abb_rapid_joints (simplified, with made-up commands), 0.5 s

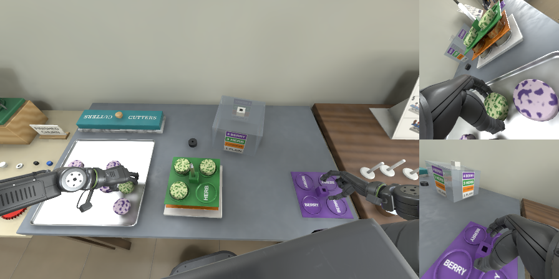R joints 96 119 -142 105 151 -15 -53, 260 -467 58, 12 46 -88, 97 -26 -1, 53, tips 13 6 105, 20 72 105, 5 72 106, -8 33 56, -18 33 50. L joints 74 56 -118 97 106 -17 -58, 454 208 22, 14 3 -99, -26 97 -1, 50, tips 13 -4 105, 20 -66 106, 6 -68 105, -8 -34 56, -18 -33 50. Torso joints 834. Base. Camera 124 -19 656, 58 -14 -80, -24 -97 0
T_ROB_R: MoveAbsJ [95.7,118.6,-142.3,104.9,150.6,-15.4,-53.1], v10, fine, tool0;
T_ROB_R: g_MoveTo 53.2;
T_ROB_R: Set_thumb [12.8,6.1,104.7];
T_ROB_R: Set_index [19.6,72.2,105.0];
T_ROB_R: Set_middle [5.5,71.5,105.7];
T_ROB_R: Set_ring [-8.0,33.3,55.5];
T_ROB_R: Set_little [-17.9,32.5,49.8];
T_ROB_L: MoveAbsJ [73.8,56.3,-117.5,97.3,105.8,-16.9,-57.5], v10, fine, tool0;
T_ROB_L: g_MoveTo 50.4;
T_ROB_L: Set_thumb [12.7,-4.0,104.7];
T_ROB_L: Set_index [20.2,-66.3,105.8];
T_ROB_L: Set_middle [5.7,-67.7,105.5];
T_ROB_L: Set_ring [-8.3,-33.6,55.6];
T_ROB_L: Set_little [-18.4,-32.8,49.7];
Set_torso [834.1];
Set_base [0.0,0.0,0.0];

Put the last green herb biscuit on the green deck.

T_ROB_R: MoveAbsJ [95.6,118.7,-142.2,104.9,150.6,-15.4,-53.1], v10, fine, tool0;
T_ROB_R: g_MoveTo 53.1;
T_ROB_R: Set_thumb [12.9,6.2,104.8];
T_ROB_R: Set_middle [5.0,71.2,105.7];
T_ROB_R: Set_ring [-8.1,33.7,54.9];
T_ROB_R: Set_little [-17.6,32.7,49.6];
T_ROB_L: MoveAbsJ [86.5,61.1,-123.0,115.7,88.0,-22.1,-37.9], v150, fine, tool0;
T_ROB_L: g_MoveTo 32.6;
T_ROB_L: Set_thumb [12.7,-9.6,104.7];
T_ROB_L: Set_index [19.7,-64.2,105.0];
T_ROB_L: Set_middle [5.7,-65.1,104.5];
T_ROB_L: Set_ring [-8.3,-34.0,51.4];
T_ROB_L: Set_little [-17.6,-32.9,47.3];
